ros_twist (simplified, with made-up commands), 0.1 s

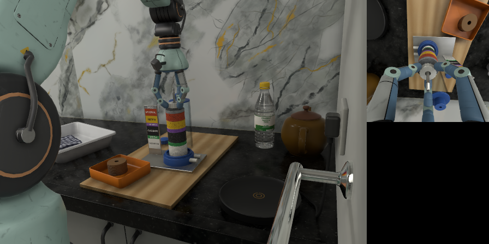R 523 -100 197, -1 0 -100, 69 72 -1, 31, tips 0 -23 147, 21 11 146, -21 13 146. Base. Camera -265 -252 369, 95 16 -28, 14 -99 -7

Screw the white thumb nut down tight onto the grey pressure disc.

twist: {linear: {x: 0.000, y: 0.000, z: 0.000}, angular: {x: -0.07, y: 0.01, z: -2.04}}
gripper: {position: 0.016}
thumb: {thumb_x: 0.000, thumb_y: 0.000, thumb_z: 0.000}
index: {index_x: 0.000, index_y: 0.000, index_z: 0.000}
middle: {middle_x: 0.000, middle_y: 0.000, middle_z: 0.000}
cmd_vel: {linear: {x: 0.000, y: 0.000}, angular: {z: 0.00}}
